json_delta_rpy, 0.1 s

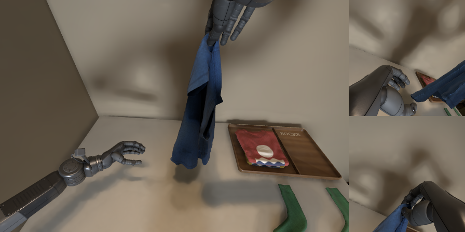R 411 -32 1407, 38 17 -91, 93 -5 38, 0, tips 16 45 122, 22 59 126, 4 57 124, -12 52 122, -27 54 109. L 396 176 990, 2 -97 -25, -100 -2 0, 44, tips 15 -17 124, 21 -76 125, 4 -76 125, -12 -77 122, -27 -79 109. Base. Head 6 41. Camera 75 10 1491, 75 7 -66, 10 -100 0

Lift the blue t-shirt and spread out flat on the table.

{"left": {"position": {"x": -1.9, "y": -6.7, "z": 4.6}, "rotation": {"roll": -0.4, "pitch": -0.2, "yaw": 0.0}}}
